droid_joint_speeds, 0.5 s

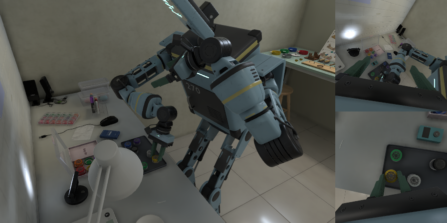R joints 92 14 -100 117 -137 88 93, 380 12 49, 35 7 -94, 23 -97 1, 33. L joints 101 45 -33 127 -78 75 28, 400 93 480, 26 -81 -52, -86 -44 25, 110. Torso joints 423. Base. Camera 845 686 763, -53 -68 -50, -79 61 1

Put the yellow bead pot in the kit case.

[0.17, 0.32, 0.16, -0.19, 0.24, -0.18, -0.26, 0.74, 0.00, 0.00, 0.00, 0.00, 0.00, 0.00, 0.00, 0.00, -0.001, 0.000, 0.000, 0.000]
